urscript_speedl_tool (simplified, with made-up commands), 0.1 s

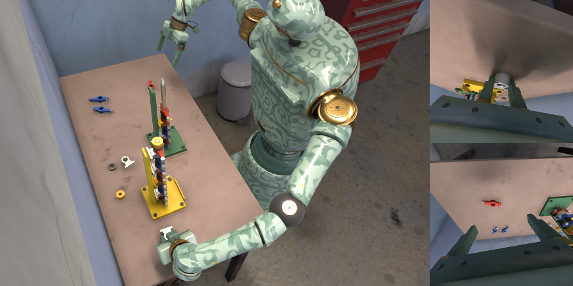R -128 840 1075, -34 90 -27, 62 0 -79, 107. L -64 1001 376, -33 74 59, -87 0 -49, 29. Base. Camera 1018, 7 80 60, 100 -8 0

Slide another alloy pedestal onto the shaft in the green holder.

right: speedl(in_tool([0.000, 0.000, 0.000, 0.00, 0.00, 0.00]), a=5)
right: rq_move(6)
left: speedl(in_tool([-0.089, 0.003, -0.094, 0.00, 0.00, 0.00]), a=5)
left: rq_move(252)
set_base([0.000, 0.000, 0.00])
